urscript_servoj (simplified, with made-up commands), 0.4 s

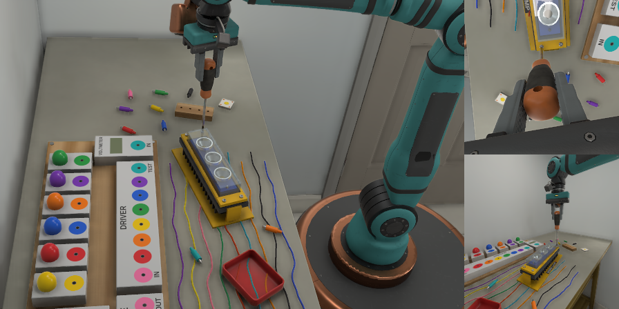R joints 3 -5 94 0 91 65, 603 -30 230, 0 0 -100, 93 38 0, 30. Camera 772 1084 971, -17 -74 -65, -99 13 10
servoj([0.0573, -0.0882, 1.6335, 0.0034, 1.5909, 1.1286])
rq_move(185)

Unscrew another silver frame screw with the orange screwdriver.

servoj([0.0550, -0.0873, 1.6430, -0.0033, 1.5883, 1.7930])
rq_move(206)
